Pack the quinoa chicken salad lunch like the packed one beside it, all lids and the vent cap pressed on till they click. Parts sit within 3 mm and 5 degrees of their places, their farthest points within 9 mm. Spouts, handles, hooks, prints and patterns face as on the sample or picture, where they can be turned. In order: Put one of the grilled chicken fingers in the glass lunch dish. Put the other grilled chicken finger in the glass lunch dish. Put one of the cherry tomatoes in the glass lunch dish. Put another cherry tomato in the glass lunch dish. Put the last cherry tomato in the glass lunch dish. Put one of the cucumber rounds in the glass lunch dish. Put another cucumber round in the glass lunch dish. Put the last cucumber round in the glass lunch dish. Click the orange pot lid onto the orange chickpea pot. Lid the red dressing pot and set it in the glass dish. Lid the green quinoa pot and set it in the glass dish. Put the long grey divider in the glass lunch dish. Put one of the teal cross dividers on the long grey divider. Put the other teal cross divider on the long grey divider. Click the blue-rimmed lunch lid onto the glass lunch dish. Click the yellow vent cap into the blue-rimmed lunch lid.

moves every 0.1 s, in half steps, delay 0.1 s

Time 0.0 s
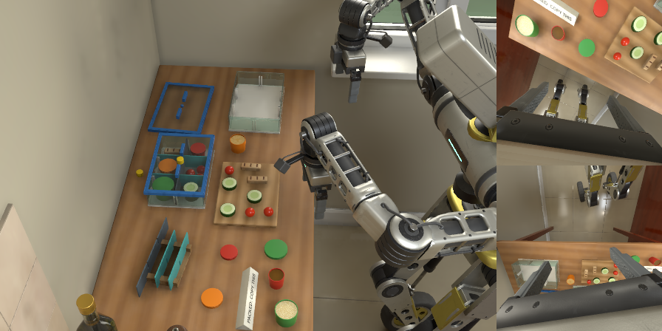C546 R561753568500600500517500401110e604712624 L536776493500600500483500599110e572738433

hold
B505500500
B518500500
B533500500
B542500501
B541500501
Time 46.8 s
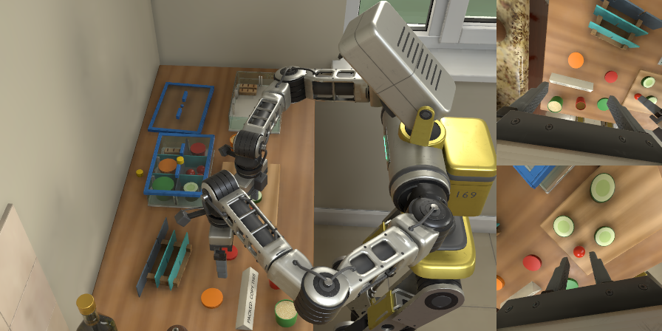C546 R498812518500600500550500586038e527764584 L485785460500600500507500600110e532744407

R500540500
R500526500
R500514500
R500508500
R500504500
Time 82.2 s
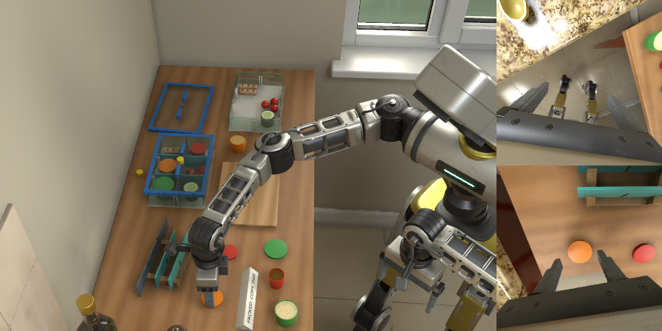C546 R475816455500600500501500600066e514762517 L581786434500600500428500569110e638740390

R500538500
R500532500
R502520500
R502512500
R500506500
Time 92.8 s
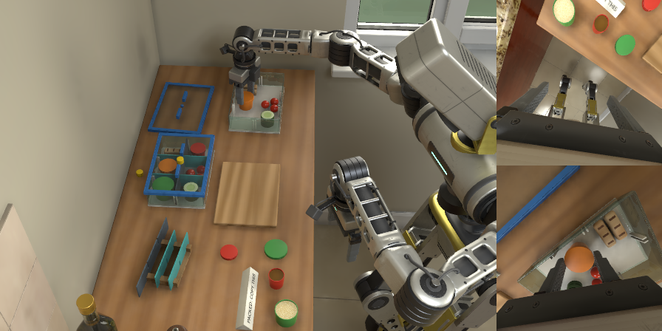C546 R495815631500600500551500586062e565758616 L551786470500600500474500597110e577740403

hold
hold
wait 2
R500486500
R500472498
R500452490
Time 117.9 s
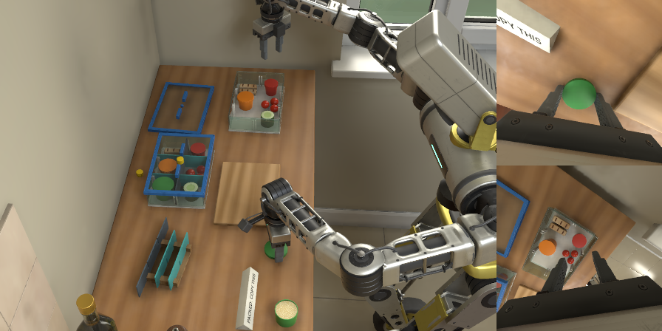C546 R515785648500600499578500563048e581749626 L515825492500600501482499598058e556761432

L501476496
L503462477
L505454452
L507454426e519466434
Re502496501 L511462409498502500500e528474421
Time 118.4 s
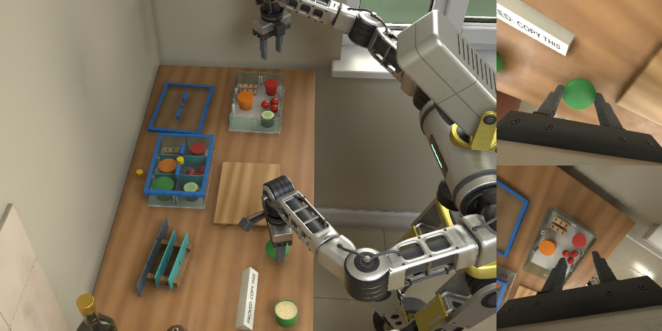C546 R515785648500600499578500563048e581749626 L516817485500600501482499598058e557758427

L511470401e535480422
L511476399
L510480397
L511478399
L510482405
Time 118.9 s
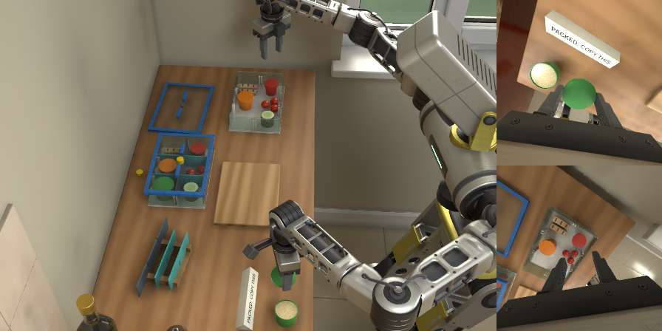C546 R515785648500600499578500563048e581749626 L519809458499600500483500599058e566753407

L509484418
L506488441
L504494466
L503498485
hold
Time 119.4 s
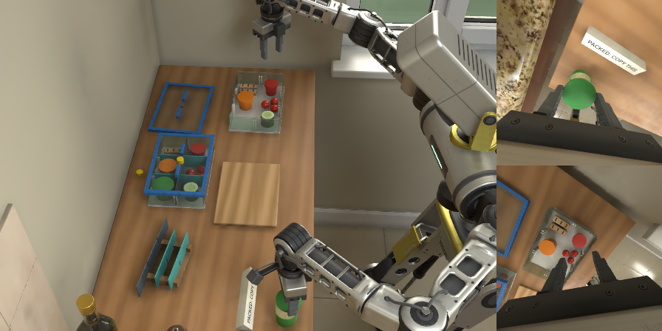C546 R515785648500600499578500563048e581749626 L521806442499600500483500599058e576752395

hold
hold
L495510503
L491520504e492502508
L493532504e495508505
L496536501e497508503
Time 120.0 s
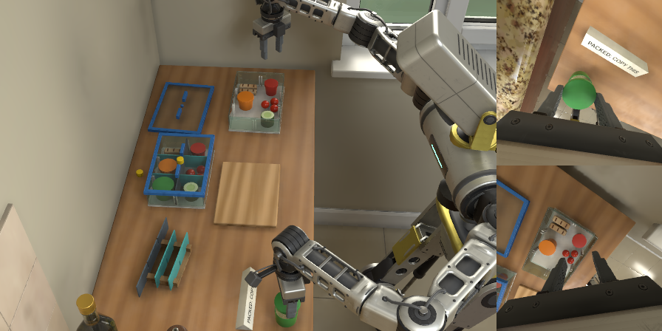C546 R515785648500600499578500563048e582749626 L519809442500600500483500599058e575752396

L498532500e499514502
L500522500e500508500
L500518500e500504500
L500516500e500506500
L500514500
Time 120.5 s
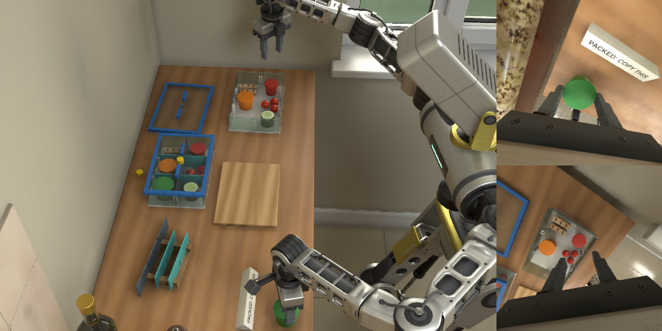C546 R516786648500600499578500563048e582749626 L519816442499600500483500599058e575755396

L500514500
hold
hold
L500518500
L500522500
L502524500
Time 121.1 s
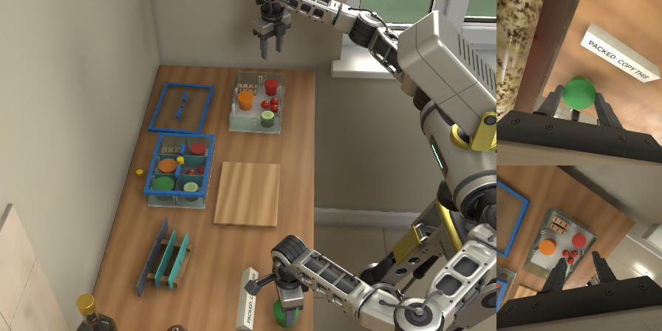C546 R516785648500600499578501563048e581749626 L519816442499600500483500599058e575755396

L502528500
L500526500501500498500
hold
hold
R501500487 L500514500
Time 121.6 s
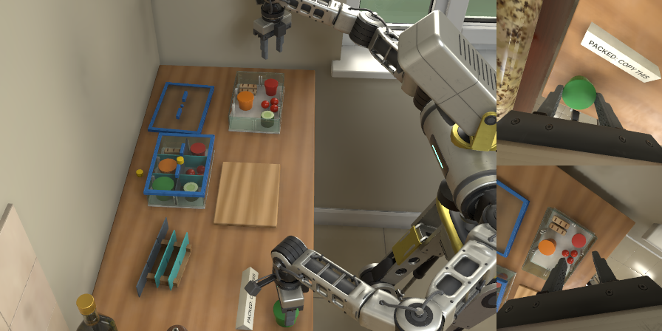C546 R516785648500600499578501563048e581749626 L519817442499600500483500599058e575756396

R508500475 L500500500
R522500454502500500500 L495470503
R534500434 L486438510
R544500417 L468422522
R548500408 L448426531
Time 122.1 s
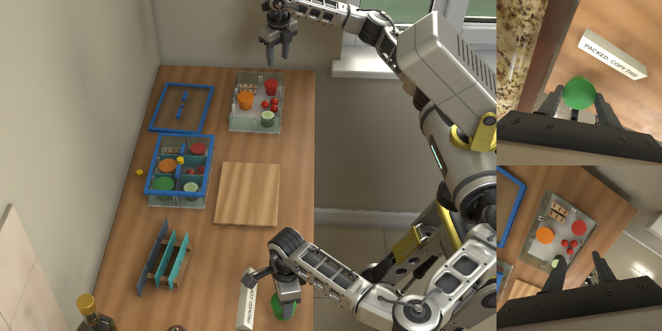C546 R521785637500600501578500563048e589751629 L517808444500600500483500599058e574753397

R549500404 L432438541
R549500404 L425450547
R549500404 L427460546
R549500404 L436466540e461474579
R550500401 L453476528
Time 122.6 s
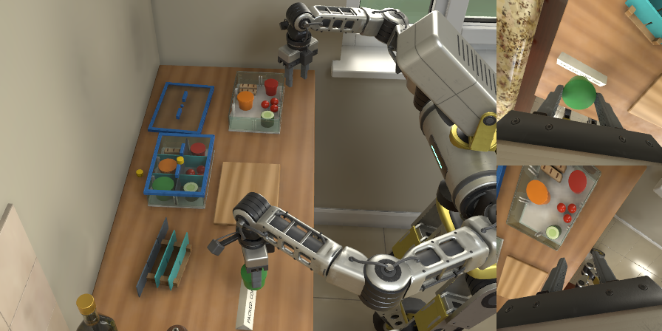C546 R534785612500600501578500563048e600751633 L499794455501600501483500599058e561747415

R550500401 L471484515
R551502403 L487494507
R547500404
R544500411
R539500423
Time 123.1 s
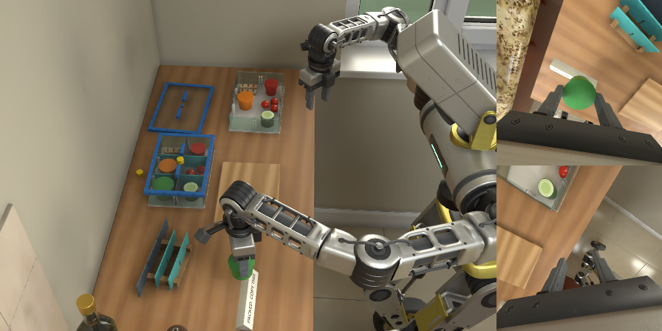C546 R547785587500600501578500563048e600751633 L494791458500600500483500599058e558744425

R528500444
R516498465
R508500482
hold
hold
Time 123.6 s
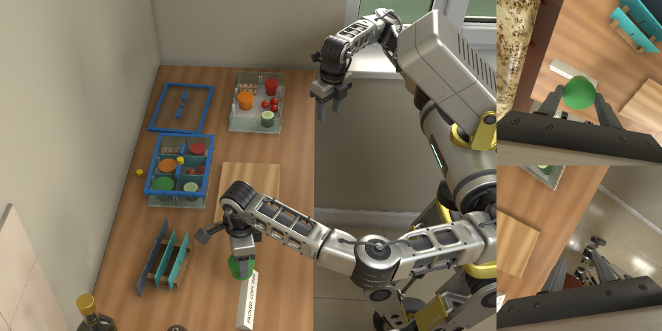C546 R553785576500600501578500563048e594751631 L494791458500600500483500599058e558744424

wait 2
B498500498
B497500496
B495500494
B494500492
B492500491
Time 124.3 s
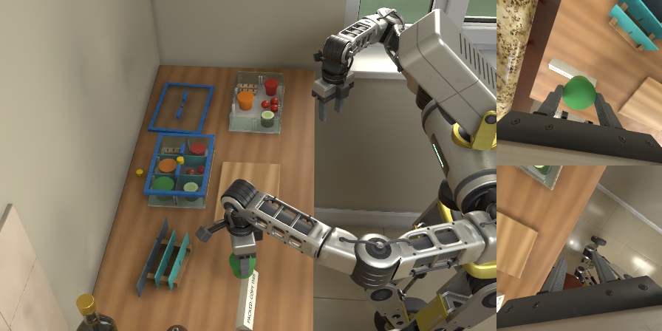C546 R555786577500600500578500562048e597751632 L495791459500600500484500599058e558744425

B491500490
B490500489
B490500488
B490500487
B490500487
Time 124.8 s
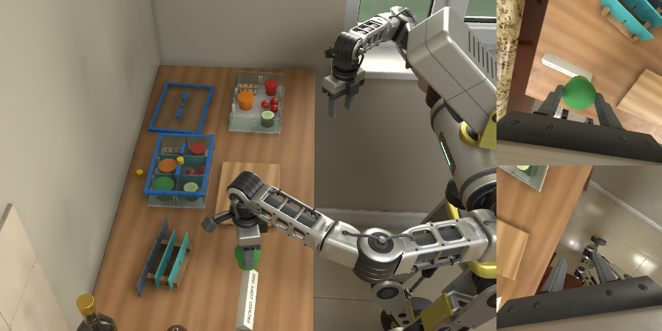C546 R561786580500600500580500560048e607751634 L497791465500600500487500599058e560744429

B490500488
B490500489
B491500489
B492500490
B494501492
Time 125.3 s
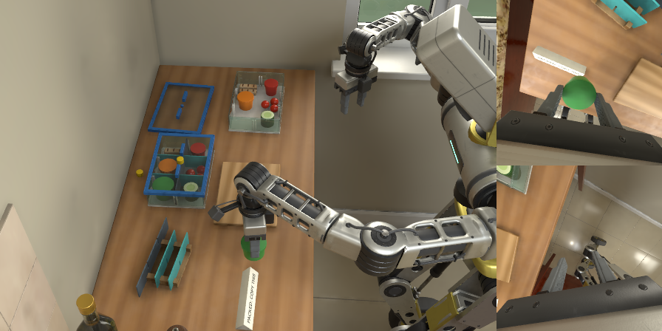C546 R571786584500600500583500556048e617751635 L501791472500600500492500600058e562744433

B496501494
B497500496
hold
hold
B498500498
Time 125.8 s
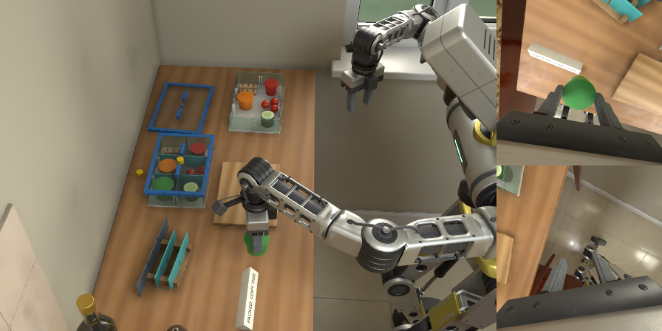C546 R575786585500600500584500554048e622751636 L503791475500600500494500600058e562744434

B496500496
B494500493
B493500492
B492500490
B492500489
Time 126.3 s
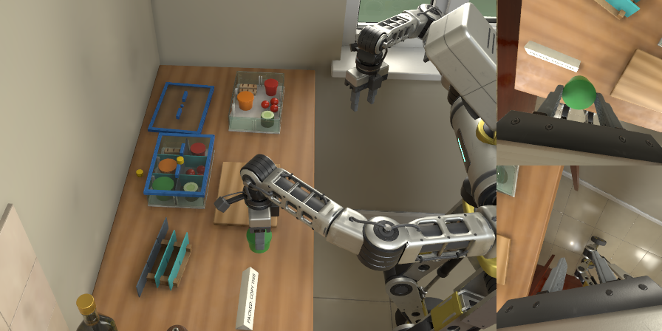C546 R578786586500600500585500552048e627751636 L504791477500600500496500600058e563744436

B491500488
B490500488
B489500488
B489500488
B490500488
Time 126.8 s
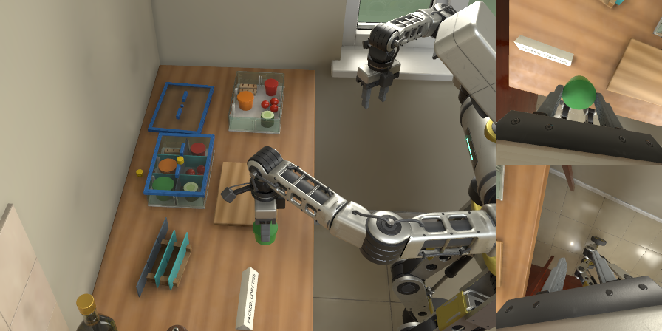C546 R587786589500600500587500549048e637751637 L508791483500600500500500600058e565744439

B491501489
B492501490
B493500491
B494500492
B495500494
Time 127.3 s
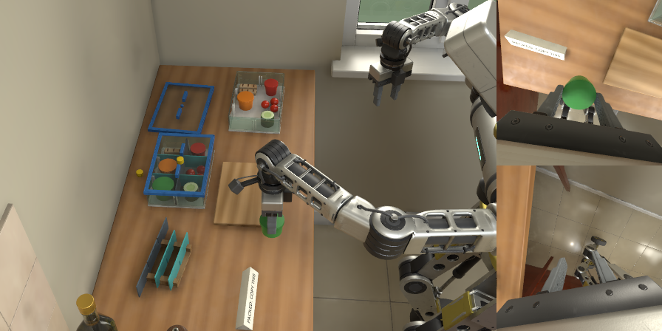C546 R595785591500600500589500545048e647751637 L512791488500600500504500600058e567744442

B497500496
hold
L498500500 B499500499
B498500498
B496500496
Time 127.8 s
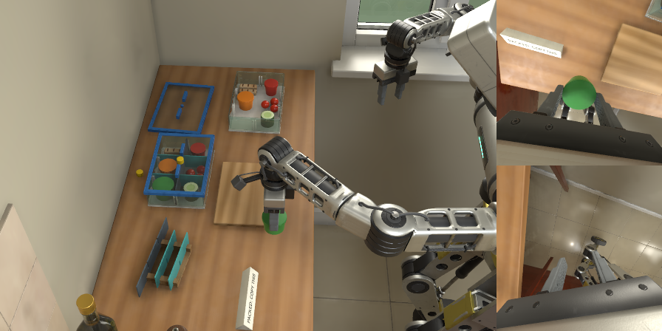C546 R597786592500600500590500544048e651751637 L513791490500600500505500600058e568744444

B495500493
B493500491
B492500490
B491500490
B490500489
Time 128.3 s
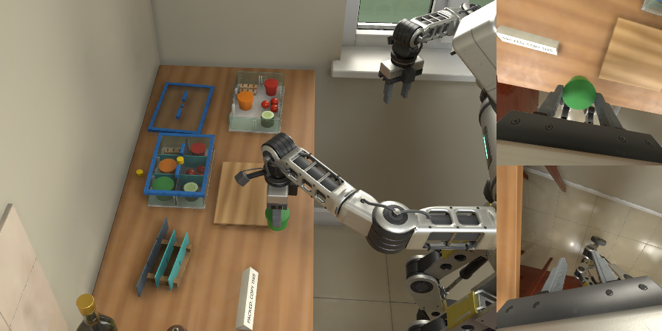C546 R602786593500600500591500542048e657751636 L515791493500600500508500600058e569744446

B489500488
B489500487
B490500487
B491500488
B491500489
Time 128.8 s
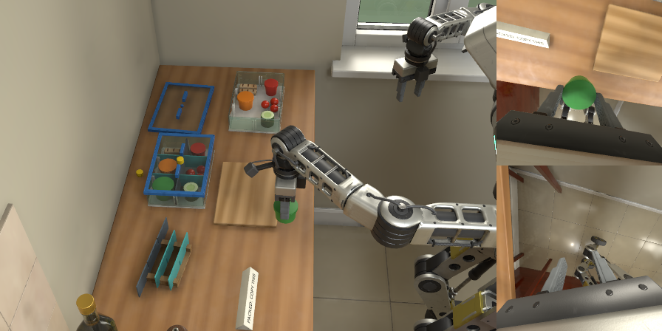C546 R612786595500600500593500538048e668751636 L521791500500600500513500599058e572744449

B492500490
B493500491
B494500493
B496500495
B498500497
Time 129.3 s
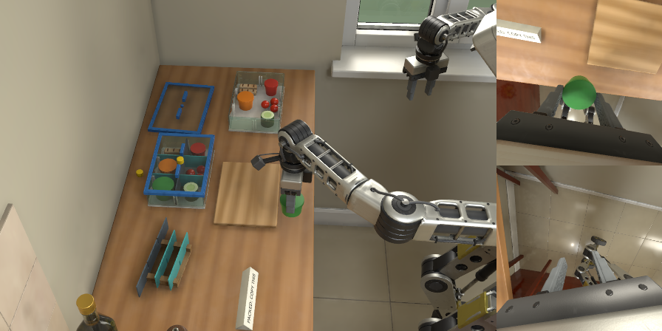C546 R619786596500600500594500534048e677751635 L525791504500600500516500599058e574744452

hold
B498500498
B495500495
B493500492
B492500490
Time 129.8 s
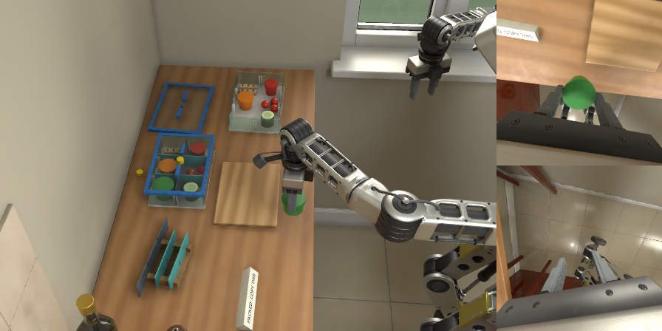C546 R622786596500600500594500533048e680751635 L526791505500600500517500599058e575744453

B491500489
B490500489
B491500490
B493500492
B496501494
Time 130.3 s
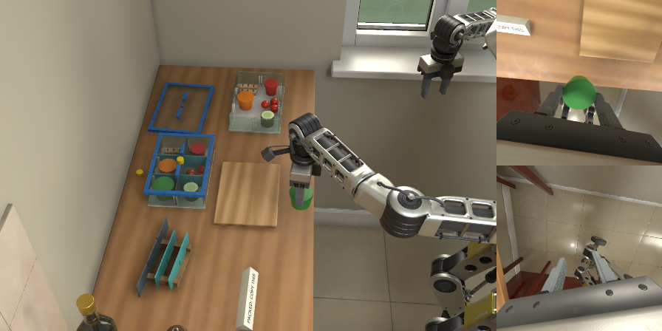C546 R630786597500600500596500530048e689751633 L531791510500600500521500598058e578744455

hold
hold
B503499498
B504499496
B506500494
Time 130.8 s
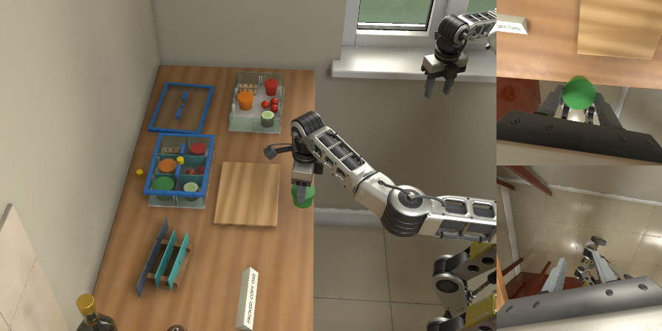C546 R632785597500600500596500528048e692751633 L532791511500600501522500598058e578744456

B507500493
B508500492
B509500491
B510500491
B510500490
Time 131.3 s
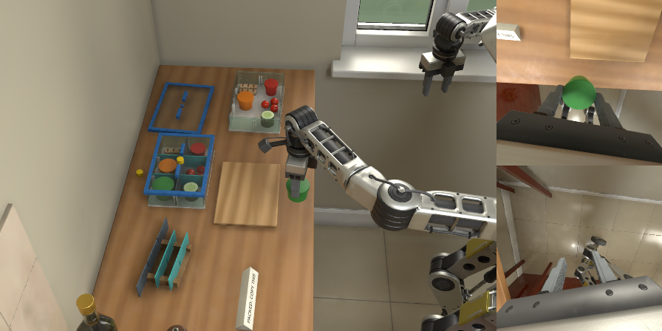C546 R631786600500600500597500526048e691751633 L528791517500600500525500597058e573744460

B510500490
B510500490
B510500490
B509500491
B508500492
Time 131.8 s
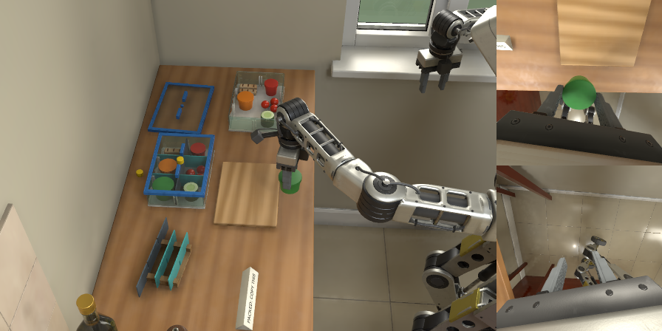C546 R629786603500600500597500523048e691751635 L524791523500600500528500596058e566744466

B507500493
B506500494
B504500496
B503500498
hold
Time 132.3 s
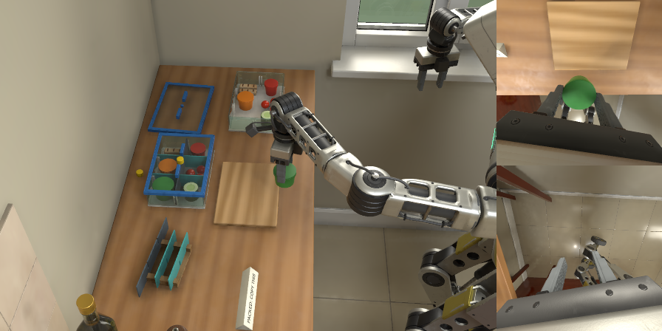C546 R628786606500600500598500520048e691751635 L521791529500600500531500595058e562744470

B501500499
B502500497
B504500496
B506500494
B508500493
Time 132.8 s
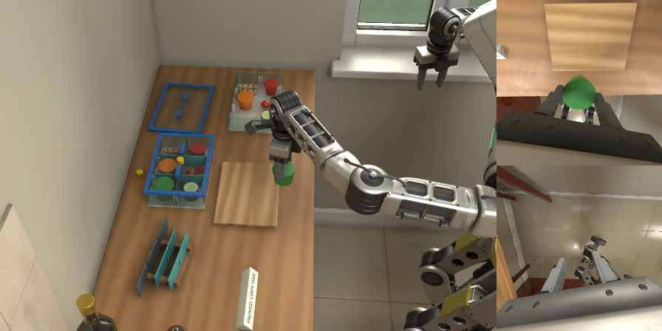C546 R628786606500600500598500519048e691751636 L520791530500600500531500595058e561744471

B509500492
B509500491
B510500490
B510500490
B510500490
